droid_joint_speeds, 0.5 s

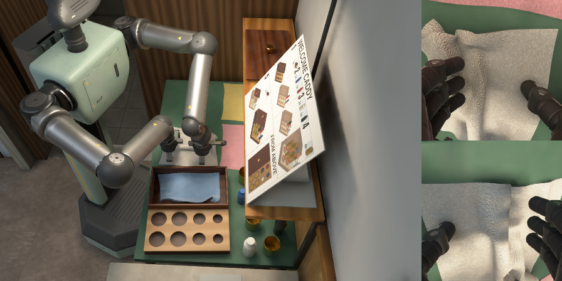R joints 92 18 -111 119 -49 -2 74, 338 63 837, -15 36 -92, -37 84 39, 80, tips 0 -50 145, 23 47 147, 0 47 147, -23 47 147. L joints 104 1 -128 92 -74 21 -73, 465 108 835, -16 35 -93, 37 -85 -38, 61, tips 0 42 145, 23 -37 146, 0 -38 147, -23 -38 147. Torso joints 703. Base. Camera 908 -696 2065, -28 55 -78, 89 45 0

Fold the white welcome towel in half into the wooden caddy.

[0.00, 0.00, 0.00, 0.00, 0.00, 0.00, 0.00, 0.32, 0.000, 0.000, 0.000, 0.000, 0.000, 0.000, 0.000, 0.000, 0.000, 0.000, 0.000, 0.000, 0.19, 0.04, -0.07, 0.10, 0.05, 0.15, -0.03, 0.53, 0.000, -0.014, -0.002, 0.000, 0.000, 0.000, 0.000, 0.000, 0.000, 0.000, 0.000, 0.000, 0.001, 0.000, 0.000, 0.000]
